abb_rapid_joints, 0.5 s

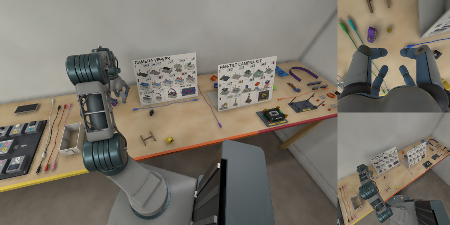R joints 20 43 35 85 0 60 149, 422 -449 118, 0 0 -100, -85 52 0, 53, tips 0 -36 158, 36 0 157, 0 36 157, -36 0 157. Torso joints 584. Base. Head -74 50. Camera -39 89 752, 17 -61 -77, -96 -27 0
MoveAbsJ [19.7,42.7,34.6,85.4,-0.1,60.2,149.0], vmax, fine, tool0;
g_MoveTo 52.7;
Set_thumb [0.0,-35.6,157.6];
Set_index [35.7,0.0,157.3];
Set_middle [0.0,36.2,157.2];
Set_ring [-35.9,0.0,157.4];
Set_torso [584.4];
Set_base [0.0,0.0,0.0];
Set_head [-74.4,50.3];

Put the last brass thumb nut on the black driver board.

MoveAbsJ [22.4,38.8,39.5,78.0,-0.1,62.6,150.2], vmax, fine, tool0;
Set_thumb [0.0,-35.1,157.7];
Set_index [36.4,0.0,157.3];
Set_middle [0.0,36.3,157.2];
Set_ring [-35.4,0.0,157.0];
